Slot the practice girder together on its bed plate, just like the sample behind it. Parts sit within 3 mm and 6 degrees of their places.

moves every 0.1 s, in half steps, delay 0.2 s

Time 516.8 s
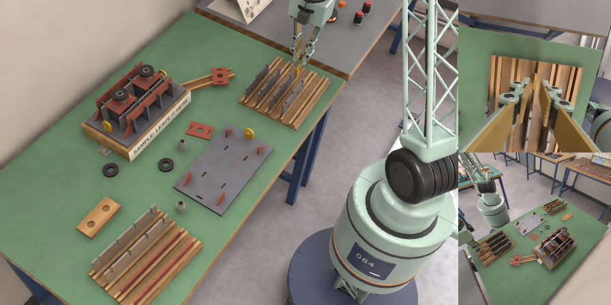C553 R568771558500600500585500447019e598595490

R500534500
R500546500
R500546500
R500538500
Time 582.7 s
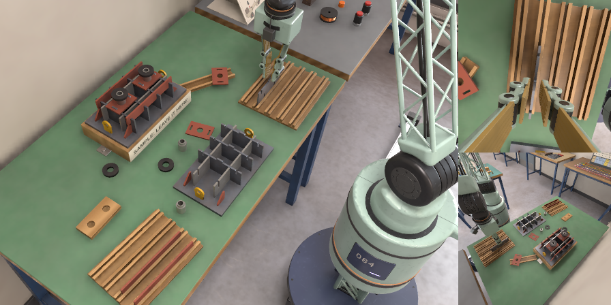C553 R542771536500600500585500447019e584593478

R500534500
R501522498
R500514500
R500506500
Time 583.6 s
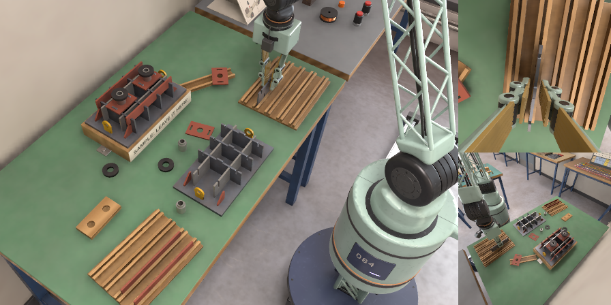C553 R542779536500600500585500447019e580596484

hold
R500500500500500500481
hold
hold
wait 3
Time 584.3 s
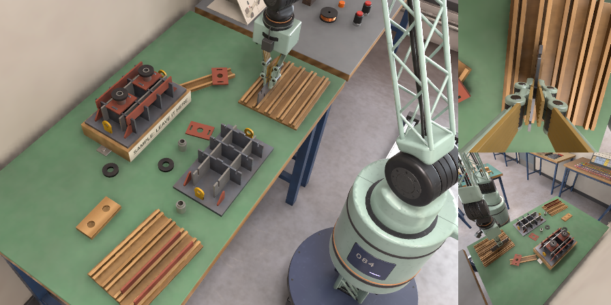C553 R542779536500600500585500447005e580596483

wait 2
R500488500
R498474499
R498450493502498501500
R494434488500494500500
R485432466500484500500
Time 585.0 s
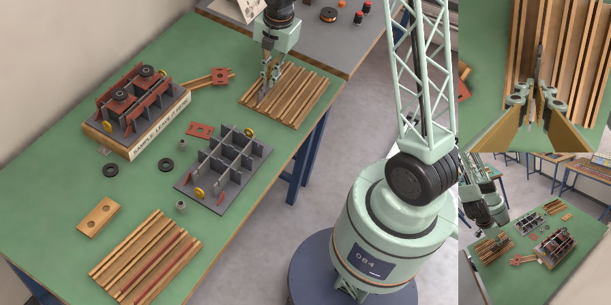C553 R542776536500600500585500447005e583594480

R470446443500474500500
R458464419500464500500
R453476405497456500500
R450484400496454499500
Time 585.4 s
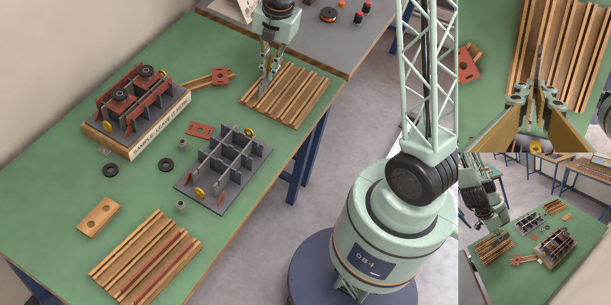C553 R537763527500600502591501459005e587588466

R451484399494454501500
R451488399496454502500
R450488400495454504500
R448490399496454502500
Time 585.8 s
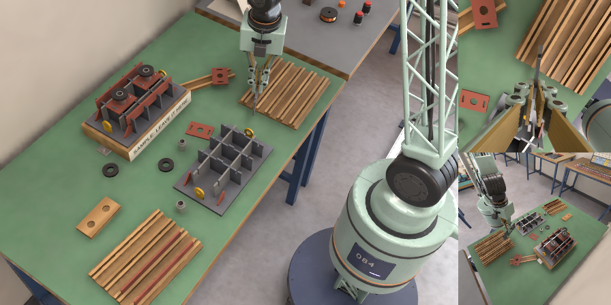C553 R527760507501600502600499492005e585585454

R449492397494454501500
R449494397494452501500
R448494399493452502500
R448494399493454502500
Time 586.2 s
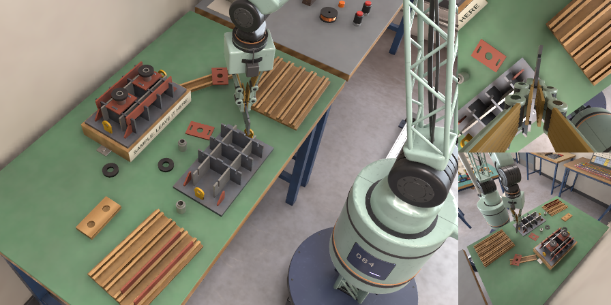C553 R516758485501600503597498525005e582584444

R449492397494454501500
R449494397494454501500
R450494400494454501500
R454498408493456502500
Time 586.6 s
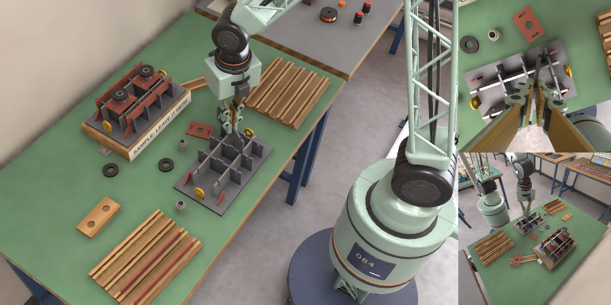C553 R505757462501600503580497560005e578584435

R458502419495462504500
R468516436495472504500
R476524452494478501500
R484522471494486501500
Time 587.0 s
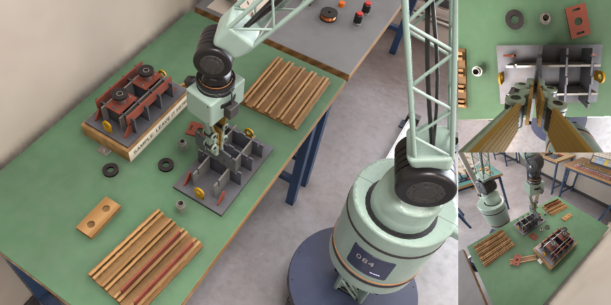C553 R497757446500600503563498578005e574585429

R492512484496492502500
R498504493
R498502499
hold
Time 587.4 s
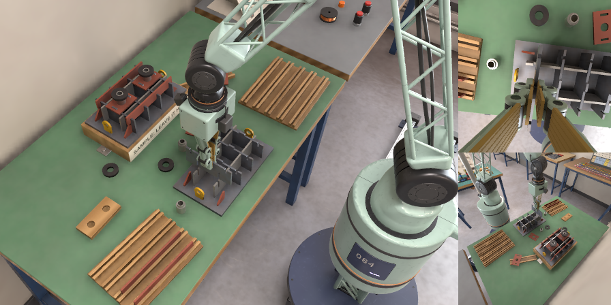C553 R494761440500600501555500584005e570587428

hold
hold
R500504500
R500508497
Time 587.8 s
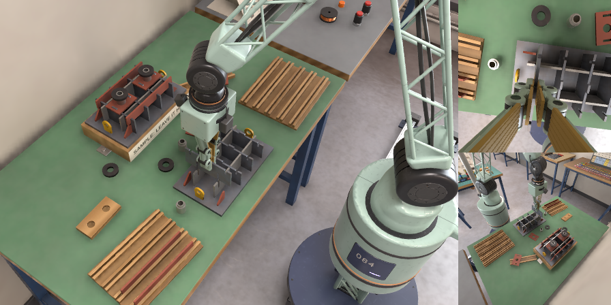C553 R494761440499600500555500583005e570587429

R500514497
R500516500
R499520502
R500520500
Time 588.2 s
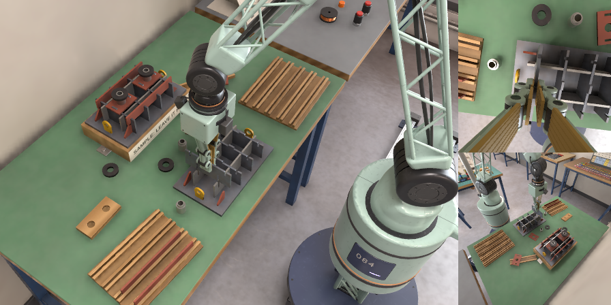C553 R494764440499600500555500583005e567588429

R500522500
R500522500
R500518500
R501514498
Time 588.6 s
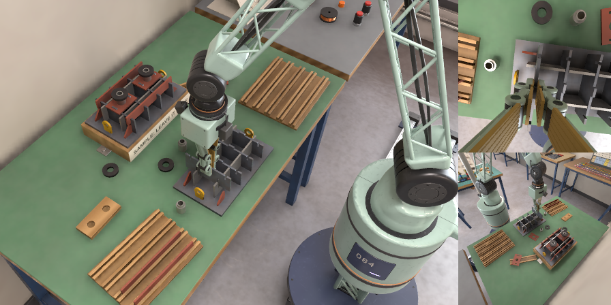C553 R493769440499600500555500583005e563590430

R500516500
R498522499
R500522500
R500520500
